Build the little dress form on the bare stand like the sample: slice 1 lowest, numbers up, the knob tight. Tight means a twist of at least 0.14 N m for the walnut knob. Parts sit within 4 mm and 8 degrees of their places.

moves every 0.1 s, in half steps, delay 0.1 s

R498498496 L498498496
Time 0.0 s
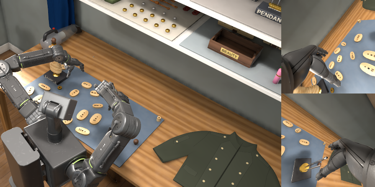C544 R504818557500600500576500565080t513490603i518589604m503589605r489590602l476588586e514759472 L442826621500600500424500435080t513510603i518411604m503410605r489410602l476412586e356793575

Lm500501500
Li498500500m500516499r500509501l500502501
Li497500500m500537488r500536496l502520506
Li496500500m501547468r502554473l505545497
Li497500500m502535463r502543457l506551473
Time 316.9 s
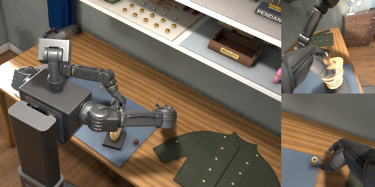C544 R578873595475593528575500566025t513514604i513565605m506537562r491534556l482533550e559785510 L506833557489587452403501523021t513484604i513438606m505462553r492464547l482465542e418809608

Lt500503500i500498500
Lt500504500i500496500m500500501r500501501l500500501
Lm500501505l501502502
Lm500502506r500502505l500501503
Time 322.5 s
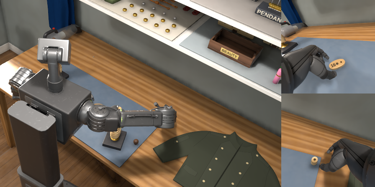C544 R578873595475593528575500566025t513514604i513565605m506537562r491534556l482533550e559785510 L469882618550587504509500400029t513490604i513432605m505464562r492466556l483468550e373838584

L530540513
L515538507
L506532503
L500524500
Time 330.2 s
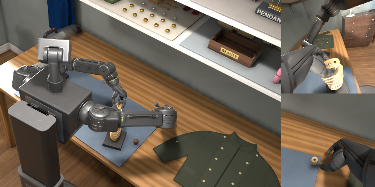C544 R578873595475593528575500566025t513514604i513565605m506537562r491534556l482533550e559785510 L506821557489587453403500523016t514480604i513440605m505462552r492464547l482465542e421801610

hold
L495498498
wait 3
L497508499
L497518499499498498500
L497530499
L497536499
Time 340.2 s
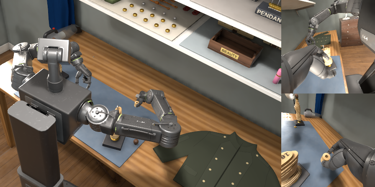C544 R531827572464593499497500600011t513523604i512555605m506538552r492535548l482535543e560772477 L458803571490587452403501522024t513486604i513435605m505463562r492466555l482467550e373793616

R461454475501448502500
R461454474501448502500
R459454475498448501500
R458452473498448501500
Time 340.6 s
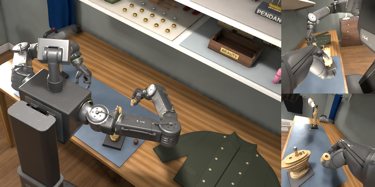C544 R526820568465593489470500595011t513523604i512555605m506538552r492535548l482535543e560771478 L458803571490587452403501522024t513486604i513435605m505463562r492466555l482467550e373793616

R455450472498448501500
R455450472500450500500
R458452473501456502500
R461460474501464502500e500480521
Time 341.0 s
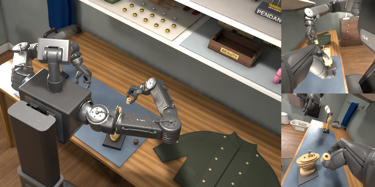C544 R519813564469593480446500584011t513523604i512555605m506538552r492535548l482535543e561769481 L458803571490587452403501522024t513486604i513435605m505463562r492466555l482467550e373793616

R467476477498474501500e500484513
R474490482498482501500
R484498488
hold
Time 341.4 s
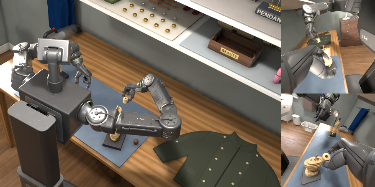C544 R515810560472593476435500576011t513523604i512555605m506538552r492535548l482535543e561767483 L458803571490587452403501522024t513486604i513435605m505463562r492466555l482467550e373793616

hold
hold
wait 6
R486500496
R473500492
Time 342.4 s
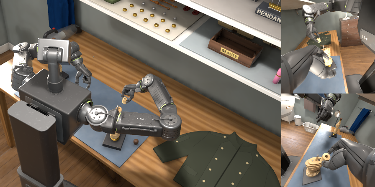C544 R514810560472593475434500575011t513523604i512555605m506538552r492535548l482535543e561767483 L458803571490587452403501522024t513486604i513435605m505463562r492466555l482467550e373793616

R455506488
R446512484501500497500
R454518486
R472522490
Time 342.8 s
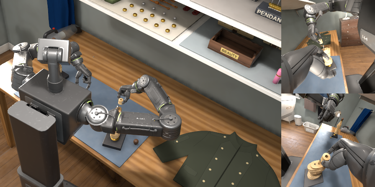C544 R508811558473593475434501575011t513523604i512555605m506538552r492535548l482535543e561767483 L458803571490587452403501522024t513486604i513435605m505463562r492466555l482467550e373793616

R486518496
hold
hold
hold
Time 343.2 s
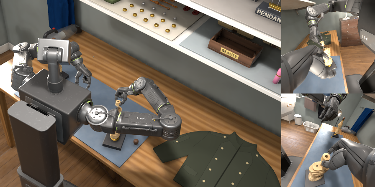C544 R506814558473593475434501575011t513523604i512555605m506538552r492535548l482535543e561768484 L458803571490587452403501522024t513486604i513435605m505463562r492466555l482467550e373793616

hold
Rt500512497r500501499l500501499
R498500496
R498504496498500501500
R498508496
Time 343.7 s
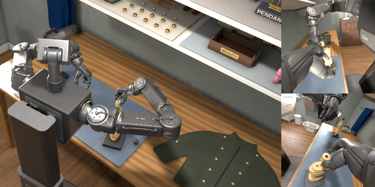C544 R506814558473593475434501575011t512523604i512555605m506538552r492535547l482536543e561768484 L458803571490587452403501522024t513486604i513435605m505463562r492466555l482467550e373793616

R499510498
R499512498
R499512498
R499512498
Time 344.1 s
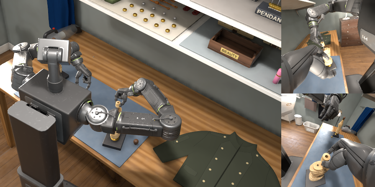C544 R506816558473593474434501575011t512523604i512555605m506538552r492536547l482536542e561768484 L458803571490587452403501522024t513486604i513435605m505463562r492466555l482467550e373793616

R499512498
R499512498
R497512499
hold
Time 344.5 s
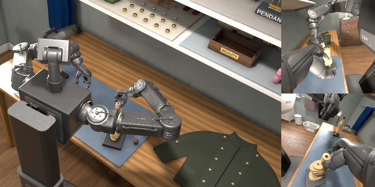C544 R506818558473593474434501575011t512523604i512555605m506538552r492536547l482536542e561769484 L458803571490587452403501522024t513486604i513435605m505463562r492466555l482467550e373793616

hold
hold
hold
R498510496502500499500
R498522496
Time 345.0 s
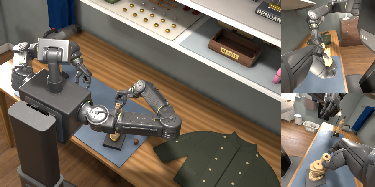C544 R506818558473593474434501575011t512523604i512555605m506538552r492536547l482536542e561769484 L458803571490587452403501522024t513486604i513435605m505463562r492466555l482467550e373794616

R499532498
R499534498
R499528498
R497520499t501509498i502490497
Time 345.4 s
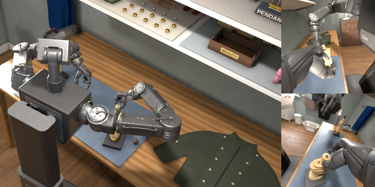C544 R506823558473593475433501575011t512523604i512555605m506538552r492536547l482536542e561770484 L458803571490587452403501522024t513486604i513435605m505463562r492466555l482467550e373793616

R499512498t500503499i500497499
R497508499t500499500i500501500
Rt500499500i500501500
Rt500498500i500502500
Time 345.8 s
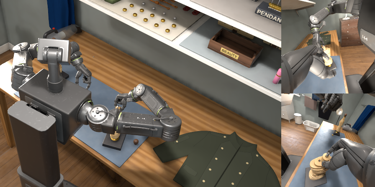C544 R506825558473593475434501575013t512522604i512556605m506538552r492536547l482536542e561771485 L458803571490587452403501522024t513486604i513435605m505463562r492466555l482467550e373793616

Rt500498500i500502500
Rt500495500i500505500m500500502r500500501l500499501
Rt500497500m500499505r500498503l501498502
Rt501498500r500499505l500499503
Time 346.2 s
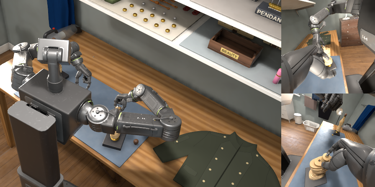C544 R506826558473593475434501575017t512519604i512559605m506538553r492535547l482535543e561771485 L458803571490587452403501522024t513486604i513435605m505463562r492466555l482467550e373793616

Rm499500505r500499503l501498504
Rm499500505r500500502l500499505
Rr500500502
Rm500500502
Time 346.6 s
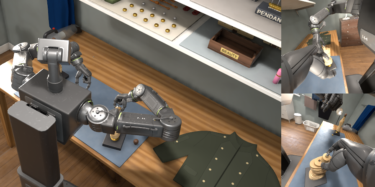C544 R506826558473593475434501575020t513517604i512562605m505537559r492534551l482533547e561771485 L458803571490587452403501522024t513486604i513435605m505463562r492466555l482467550e373793616

Rm500500501r500500502l500500501
Rm500500501r500500502
hold
Rm500500501r500500502
R499496498t500497500i500503500
R503486501t500495500i500505500
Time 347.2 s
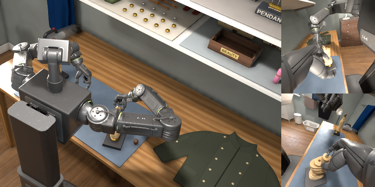C544 R506826558473593475434501575020t513517604i513563605m505537562r492534555l482533550e561771485 L458803571490587452403501522024t513486604i513435605m505463562r492466555l482467550e373793616

R506472506t500495500i500504500
R510450518500502500500e500480509
R508434532500506500500e501472518
R491436559500516500500e500462546
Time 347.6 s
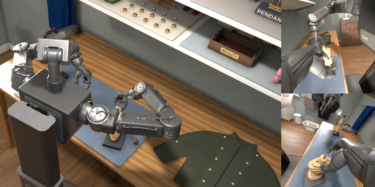C544 R507821559473593475434501575027t512512604i513567605m505537562r492534556l482533550e561770485 L458803571490587452403501522024t513486604i513435605m505463562r492466555l482467550e373793616

R469454585501526497500
R449488603501536497500
R438518612502542499500
R434544609502546499500
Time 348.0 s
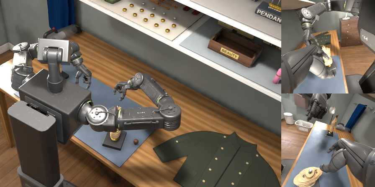C544 R503815572471593478445502583027t512512604i513567605m505537562r492534556l482533550e561764494 L458803571490587452403501522024t513486604i513435605m505463562r492466555l482467550e373793616

R436558604503548501500e472466620
R437566598504550500500e463464623
R440570594504550500500e461488620
R441574592504550498500e462518614
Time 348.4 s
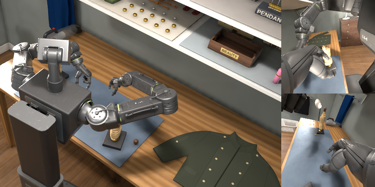C544 R494824589467593486468502595028t512512604i513567605m505537562r492534556l482533550e558760512 L458803571490587452403501523024t513486604i513435605m505463562r492466555l482467550e373793616

R438574591504550500500
R437576594504550500500
R438578595506550499500
R440578594506548499500
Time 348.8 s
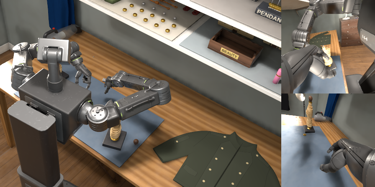C544 R485836604466594495493503600028t512512604i513567605m505537562r492534556l482533550e552764530 L458803571490587452403501522024t513486604i513435605m505463562r492466555l482467550e373793616

R443576591504544500500
R448568581504538500500
R455558568504530500500e440564560
R466544550504522498500
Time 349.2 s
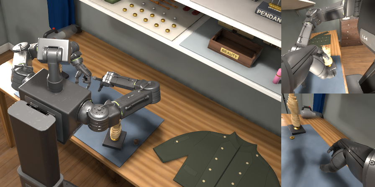C544 R477847618466594504515501599028t512512604i513567605m505537562r492534556l482533550e543779544 L458803571490587452403501522024t513486604i513435605m505463562r492466555l482467550e373793616

R476532536502514499500
R486520519502508499500
R491510509
hold
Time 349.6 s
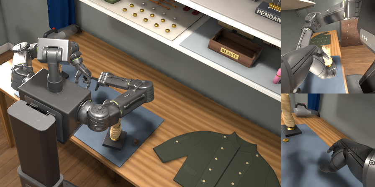C544 R473852624467594507522501598028t512512604i513567605m505537562r492534556l482533550e536784550 L458803571490587452403501522024t513486604i513435605m505463562r492466555l482467550e373793616

hold
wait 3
R503500496
hold
hold
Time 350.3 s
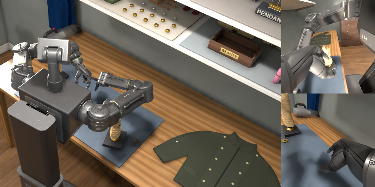C544 R473852625467594508523500597028t512512604i513567605m505537562r492534556l482533550e535785551 L458803571490587452403501522024t513486604i513435605m505463562r492466555l482467550e373793616

hold
hold
B500503500
B499510500
R499498498 B498521500
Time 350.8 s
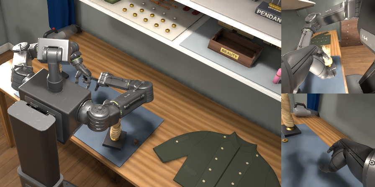C544 R473852625467594508523500597028t512512604i513567605m505537562r492534556l482533550e535785551 L458803571490587452403501522024t513486604i513435605m505463562r492466555l482467550e373793616

B496533500
B495544500
B495552501
B494557501
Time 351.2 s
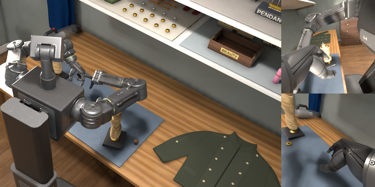C544 R462852629467594508523500597028t512512604i513567605m505537562r492534556l482533550e524785556 L447803576489587452403500522024t513486604i513435605m505463562r492466555l482467550e361793621

B494560500
B494562500
B494561500
B494557501
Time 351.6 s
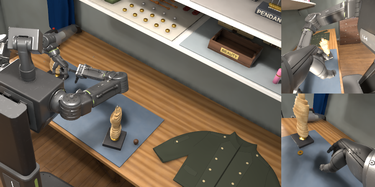C544 R439852639467594508522500597028t512512604i513567605m505537562r492534556l482533550e501785565 L423803586490587452403501522024t513486604i513435605m505463562r492466555l482467550e338793630

B494551501
B495543500
B496534500
B498523500
